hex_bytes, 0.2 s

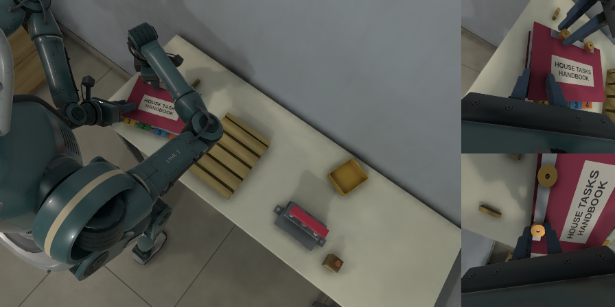R -184 899 555, 0 100 0, 7 0 -100, 24. L -268 908 472, 46 69 55, 88 -28 -38, 30. Base. Camera 1755, 6 94 33, 100 -6 0

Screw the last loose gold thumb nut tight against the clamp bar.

7FD7FC8027FF7FAD3CDD0800800800800800800BA2800800800
